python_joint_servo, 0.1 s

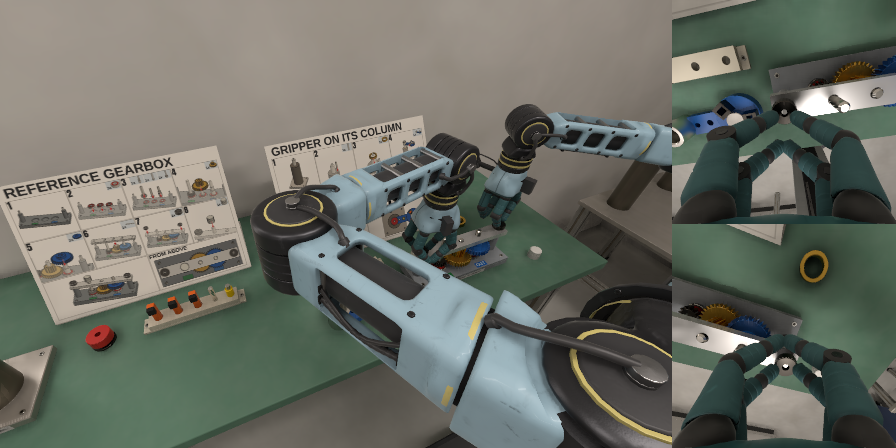R joints 72 41 -75 105 -102 97 -46, 457 -141 112, -1 0 -100, 31 -95 0, 0, tips 19 -6 130, 19 6 131, -19 17 131, -19 -13 130. L joints 86 32 -91 108 -94 88 -25, 420 69 113, 0 0 -100, -19 -98 0, 10, tips 19 14 130, 19 -13 130, -19 -6 130, -19 5 130. Torso joints 658. Base. Camera 71 406 588, 70 -27 -66, -38 -93 -3
right.servo_j([1.259, 0.707, -1.302, 1.829, -1.782, 1.692, -0.809])
right.gripper.move(0.000)
right.move_thumb(0.019, -0.006, 0.130)
right.move_index(0.019, 0.006, 0.131)
right.move_middle(-0.019, 0.017, 0.131)
right.move_ring(-0.019, -0.013, 0.130)
left.servo_j([1.500, 0.561, -1.593, 1.887, -1.649, 1.532, -0.429])
left.gripper.move(0.010)
left.move_thumb(0.019, 0.014, 0.130)
left.move_index(0.019, -0.013, 0.130)
left.move_middle(-0.019, -0.006, 0.130)
left.move_ring(-0.019, 0.005, 0.130)
torso.move(0.658)
base.move(0.000, 0.000, 0.000)

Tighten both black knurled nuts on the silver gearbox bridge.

right.servo_j([1.254, 0.709, -1.305, 1.829, -1.786, 1.686, -0.810])
right.move_thumb(0.019, 0.002, 0.127)
right.move_index(0.019, -0.007, 0.125)
right.move_middle(-0.019, 0.003, 0.126)
right.move_ring(-0.019, -0.001, 0.126)
left.servo_j([1.497, 0.560, -1.596, 1.883, -1.651, 1.529, -0.432])
left.gripper.move(0.000)
left.move_thumb(0.019, -0.006, 0.121)
left.move_index(0.019, 0.017, 0.113)
left.move_middle(-0.019, 0.023, 0.110)
left.move_ring(-0.019, -0.023, 0.110)
